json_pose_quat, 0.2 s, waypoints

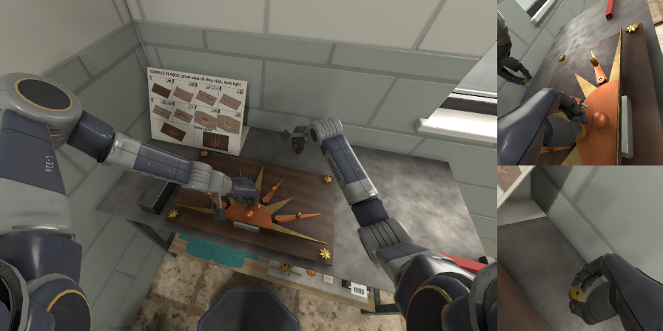R 639 -190 92, 3 0 -100, 100 6 3, 16, tips 15 30 124, 24 63 126, 6 60 125, -10 43 56, -22 42 50. L 422 7 53, 0 -4 -100, -33 94 -4, 0, tips 14 -62 114, 23 -59 123, 5 -64 122, -10 -40 61, -21 -40 55. Base. Head 0 53. Camera 110 -4 683, 60 0 -80, 0 -100 0
{"right": {"position": [0.639, -0.190, 0.092], "rotation": [0.012, 0.685, 0.728, 0.012], "gripper": 0.016, "thumb": [0.015, 0.030, 0.124], "index": [0.024, 0.063, 0.126], "middle": [0.006, 0.060, 0.125], "ring": [-0.010, 0.043, 0.056], "little": [-0.022, 0.042, 0.050]}, "left": {"position": [0.422, 0.007, 0.053], "rotation": [0.002, 0.167, -0.986, 0.020], "gripper": 0.000, "thumb": [0.014, -0.062, 0.114], "index": [0.023, -0.059, 0.123], "middle": [0.005, -0.064, 0.122], "ring": [-0.010, -0.040, 0.061], "little": [-0.021, -0.040, 0.055]}, "base": [0.000, 0.000, 0.000], "head": [0.001, 0.920]}

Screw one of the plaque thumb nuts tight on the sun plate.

{"right": {"position": [0.638, -0.188, 0.093], "rotation": [0.013, 0.685, 0.728, 0.011], "gripper": 0.001, "thumb": [0.018, 0.049, 0.118], "index": [0.022, 0.050, 0.122], "middle": [0.006, 0.054, 0.122], "little": [-0.021, 0.041, 0.051]}, "left": {"position": [0.419, 0.012, 0.049], "rotation": [0.005, 0.168, -0.986, 0.016], "thumb": [0.018, -0.066, 0.111], "index": [0.022, -0.050, 0.120], "middle": [0.005, -0.057, 0.119], "ring": [-0.010, -0.040, 0.058], "little": [-0.021, -0.041, 0.054]}, "base": [0.000, 0.000, 0.001]}
